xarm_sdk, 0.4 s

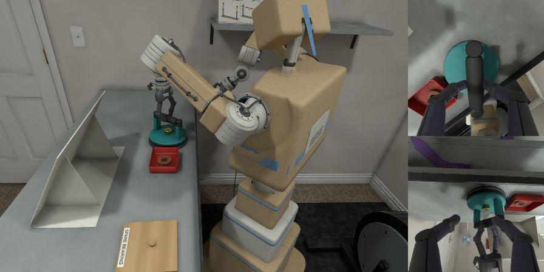R 382 -15 147, 53 47 -71, -67 75 0, 60, tips 0 -38 146, 0 38 147. L 464 117 124, 1 -12 -99, 11 -99 12, 24, tips 0 19 144, 0 -22 145. Base. Camera -258 780 653, 52 -67 -54, -77 -63 4
right.set_servo_cartesian([382.1, -15.1, 146.7, -179.9, 45.0, -138.2])
right.set_gripper_position(402)
right.move_thumb(0.0, -38.4, 146.1)
right.move_index(0.0, 37.8, 146.6)
left.set_servo_cartesian([463.8, 117.2, 124.0, 173.0, 0.2, 6.1])
left.set_gripper_position(164)
left.move_thumb(0.0, 19.2, 143.8)
left.move_index(0.0, -21.6, 145.1)
base.move(0.0, 0.0, 0.0)

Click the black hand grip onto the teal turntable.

right.set_servo_cartesian([383.3, -15.1, 146.4, -180.0, 45.0, -138.3])
right.set_gripper_position(406)
right.move_thumb(0.0, -38.9, 146.1)
right.move_index(0.0, 38.2, 146.6)
left.set_servo_cartesian([462.9, 117.4, 112.1, 173.7, 0.7, 6.1])
left.set_gripper_position(61)
left.move_thumb(0.0, -12.5, 127.3)
left.move_index(0.0, 25.9, 115.4)
base.move(0.0, -0.1, 0.0)
